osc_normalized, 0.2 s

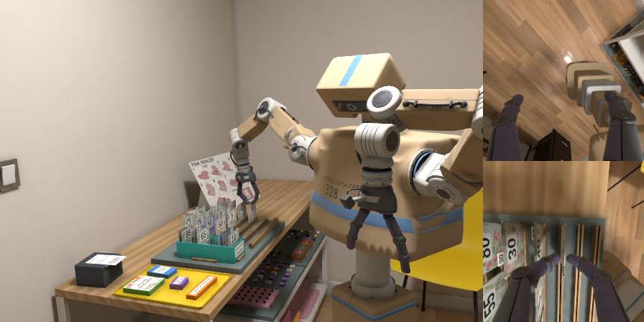R -11 -744 130, -19 -5 -98, -62 78 8, 9, tips 0 -13 146, 0 12 147. L 287 291 295, 0 0 -100, 0 -100 0, 126, tips 0 75 146, 0 -74 147. Base. Camera 941 928 659, -47 -86 -18, -87 49 -5

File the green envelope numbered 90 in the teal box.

[-0.004, 0.000, 0.002, 0.000, 0.000, 0.000, 0.99, 0.000, 0.017, -0.003, 0.000, -0.014, -0.002, 0.000, 0.000, 0.000, 0.000, 0.000, 0.000, -1.00, 0.000, 0.000, 0.000, 0.000, 0.000, 0.000, 0.000, 0.000, 0.000]
